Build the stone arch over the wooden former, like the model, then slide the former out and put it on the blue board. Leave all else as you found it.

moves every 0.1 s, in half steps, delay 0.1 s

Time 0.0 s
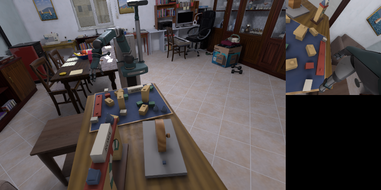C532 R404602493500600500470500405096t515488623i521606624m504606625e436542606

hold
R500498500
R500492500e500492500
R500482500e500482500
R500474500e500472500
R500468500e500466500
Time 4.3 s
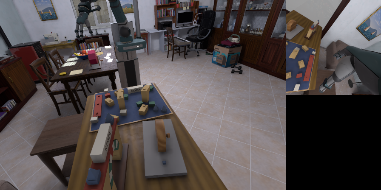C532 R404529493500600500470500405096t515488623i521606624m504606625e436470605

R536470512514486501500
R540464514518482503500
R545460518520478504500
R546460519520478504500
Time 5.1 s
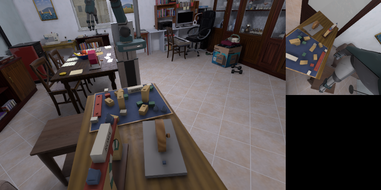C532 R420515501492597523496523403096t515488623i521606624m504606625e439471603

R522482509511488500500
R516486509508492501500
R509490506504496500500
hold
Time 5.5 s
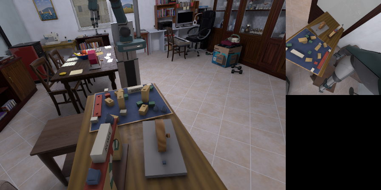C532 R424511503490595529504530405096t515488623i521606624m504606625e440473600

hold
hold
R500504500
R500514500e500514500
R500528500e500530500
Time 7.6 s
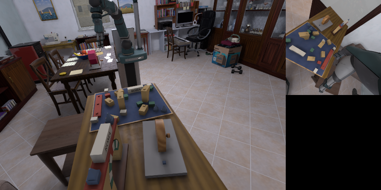C532 R424542503490595530504530405096t515488623i521606624m504606625e440504600

hold
R490520494498504499500t500504501i500496501m500495500
R480540486494510498500t500512501i500488501m500488500
R470558477493514497500t500511501i500487501m500488500
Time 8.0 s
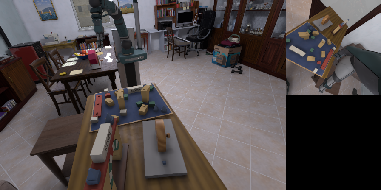C532 R423545502491595529501529404096t515490624i521603625m504604625e440504600

R465570473491518496500t500513500i500488500m500488500
R458582470489522496500t500511500i500489500m500488500
R452590468489524496500t500505500i500501500m500497500
R448592468486524497500t500509500i500494500m500497500
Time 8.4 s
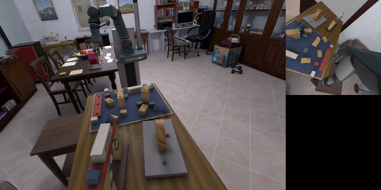C532 R415561496497597523488523403067t515506624i521587626m504588625e437506597

R448592468486522497500t500505500i500496500m500495500
R451586472486522497500i500497500m500495500
R452584474486522497500t500501500m500499500
R455576478488518497500t500512499i500493499m500497499
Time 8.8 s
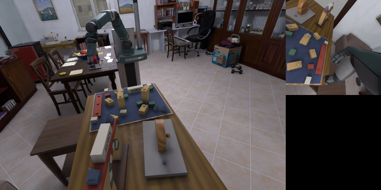C532 R406578489503599515474516405058t515511624i521584626m504584625e433509594

R458566481490516498500t500501500i500497500m500498500
R464556483493514497500t500507500i500496500m500495500
R470548488493512497500t500494500i500502500m500500501
R476538490492510499500m500501500
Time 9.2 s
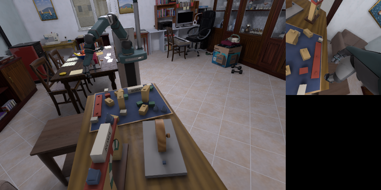C532 R397594484507599507461509408049t515517624i521581626m504581625e429514588

R481528493494508500500
R489516496
hold
R499500502500500500500
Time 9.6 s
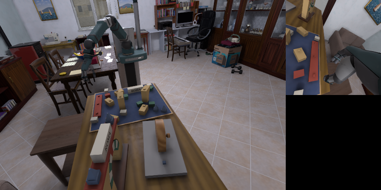C532 R394599483508600503457507410056t515512624i521582625m504583625e427516587

R499498502
B501500501
B507500505
B520500512
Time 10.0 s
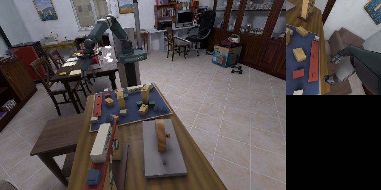C532 R394599483508600503457507410056t515511624i521582625m504583625e427516587

B534501521
R505504493 B546501528
B555502533
B559502536
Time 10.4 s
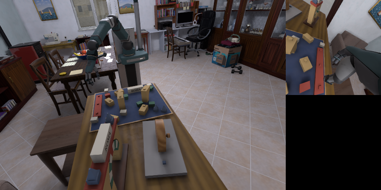C532 R408599468508600504463507408056t515511624i521582625m504583625e436516573

B560502536
B557502534
B551502531
B541501525
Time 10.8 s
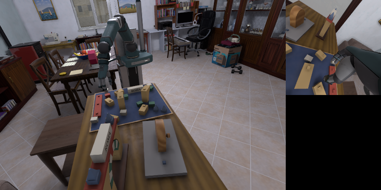C532 R441599438508600505474507404056t515511624i521582625m504583625e458516544

B529501516
R496498502 B515500509
hold
R498498503
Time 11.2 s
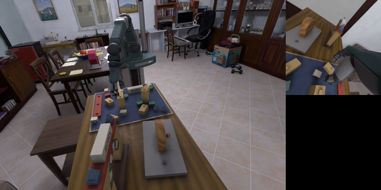C532 R454600428507600505478507403056t515511624i521582625m504583625e464516537

hold
hold
hold
hold
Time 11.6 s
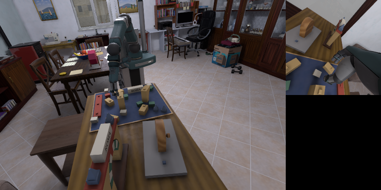C532 R454599428507600505478507403056t515511624i521582625m504583625e463516537

hold
E490508
E466529
E432558
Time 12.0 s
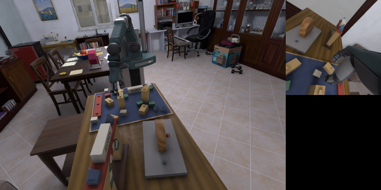C532 R454599428507600505478507403056t515511624i521582625m504583625e464516537

E402585
E383601
E381602
E397588
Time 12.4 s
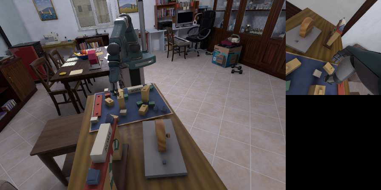C532 R454599428507600505478507403056t515511624i521582625m504583625e464516537

E429561
hold
hold
hold
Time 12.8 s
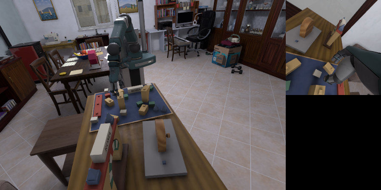C532 R454599428507600505478507403056t515511624i521582625m504583625e464516537

hold
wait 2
R498502498
R490512489498504498500
R483524480498506498500
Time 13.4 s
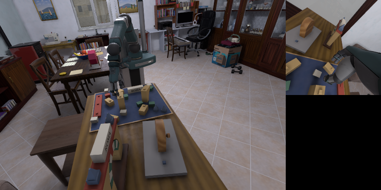C532 R454599428507600505478507403056t515511624i521582625m504583625e463516537

R474536471495510497500
R467542464493512497500
R462548461493512497500
R462550461493512497500
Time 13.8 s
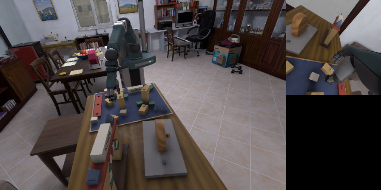C532 R449606422510599502472504404056t515511624i521582625m504583625e461522532

R465546465493512497500
R468542472493510497500
R475540479493508497500
R482538486496506499500
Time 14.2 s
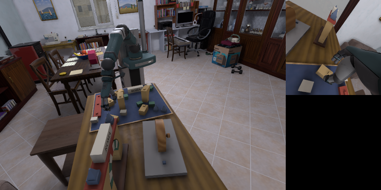C532 R441616414513599497464501407056t515511624i521582625m504583625e457532525

R491532491
R495528497
R498516500
hold
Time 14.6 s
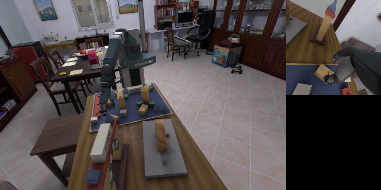C532 R439624412513599495462500408056t515511624i521582625m504583625e456537522

hold
hold
hold
R502520500
R502540502
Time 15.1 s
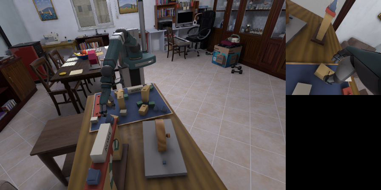C532 R438625412513599494462500408056t515511624i521582625m504583625e456538522

R500550502
R500546500
R500536500
R500528500
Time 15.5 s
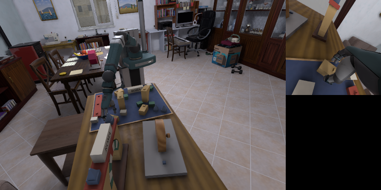C532 R439634412513599494462500408056t515511624i521582625m504583625e455542520

R500516500
hold
hold
hold
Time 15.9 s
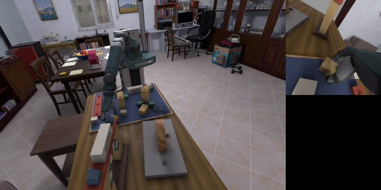C532 R439638412513599494462500408056t515511624i521582625m504583625e455544519

Rt500506500i500495500m500495500
hold
Ri500495500m500495500
Rt500504500i500495500m500495500
Rt500504500i500495500m500495500
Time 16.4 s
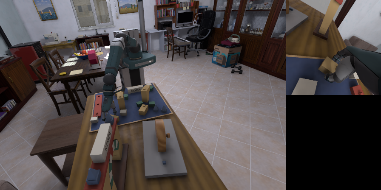C532 R439638412513599494462500408046t515517624i521577625m504578625e455544519

Ri500495500m500495500
Rt500503500i500495500m500495500
Rt500503500i500495500m500495500
Rt500502500i500498500m500499500
Rt501510498i500495499m500498499
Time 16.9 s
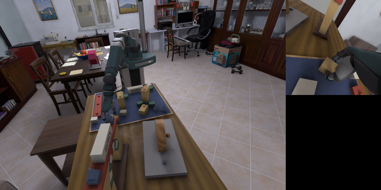C532 R439638412513599494462500408037t515519624i521571626m504571626e455544519

Rt501518496i500491497m500496498
Rt501520495i500489497m500495498
R500490500t501520495i499487497m500493498
R500476500
R499456504500502500500t502519496
R497440508i500487497
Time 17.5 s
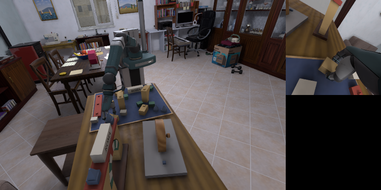C532 R439635412513599494461500408035t515521624i521571625m504571625e455541520

R497426521500502500500
R493418539500502500500
R490414558500504500500
R489414566500504500500
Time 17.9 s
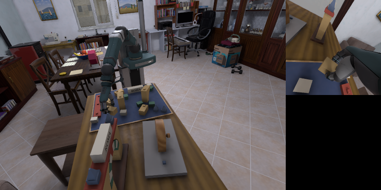C532 R438621417513599494460500408035t515521624i521571625m504571625e456531526

R491418568502504500500
R491422564502504500500
R492428560
R493436553502502500500
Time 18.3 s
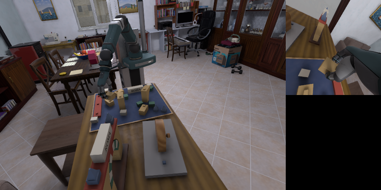C532 R436601432513599493457499410035t515521624i521571625m504571625e458512543

R494444545502504500500
R495452539
R497460533
R498468527500502500500
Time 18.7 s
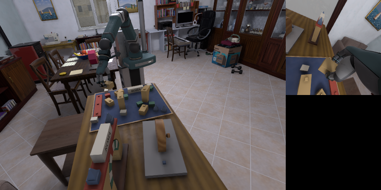C532 R435590442513599493455500411035t515521624i521571625m504571625e459505553

R498478516
R499490508
hold
hold
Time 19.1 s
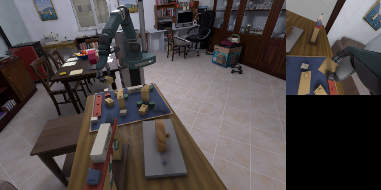C532 R434586445513599493455500411035t515521624i521571625m504571625e460503555

hold
B500500503
B500500509
B500500517
B500500524
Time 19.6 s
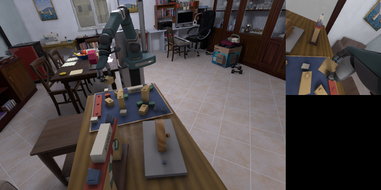C532 R437586444513599493456500410035t515521624i521571625m504571625e461503555

R502498500 B500500530
B500500536
R502498500 B500500543
B501500549
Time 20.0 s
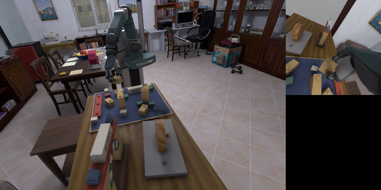C532 R451586443514599494464500407035t515521624i521571625m504571625e465503555

B501500553
R502500500 B500500558
B500500563
B500500568
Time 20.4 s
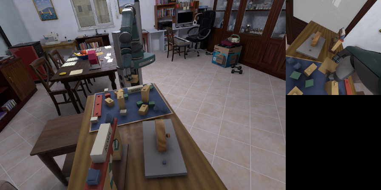C532 R482587443515599497481500402035t515521624i521571625m504571625e476503556

B501500572
B501500575
B501500578
R501498503 B500500580
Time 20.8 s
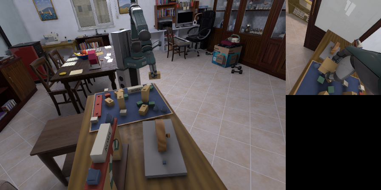C532 R518587451515599500504500400035t515521624i521571625m504571625e488503560

B500500582
B500500584
B501500585
B501500585
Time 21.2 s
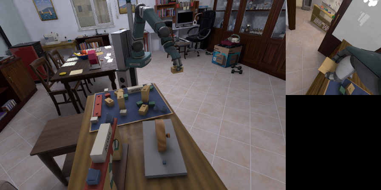C532 R556587469514599504528500404035t515521624i521571625m504571625e499503568

B501500584
R500498500 B500500584
B500500582
B500500579
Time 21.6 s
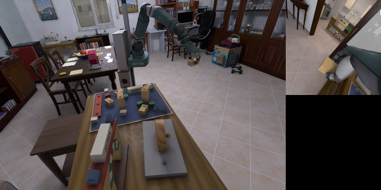C532 R588586497513599508552500414035t515521624i521571625m504571625e508503578

B501500577
B501500574
B501500571
B500500567
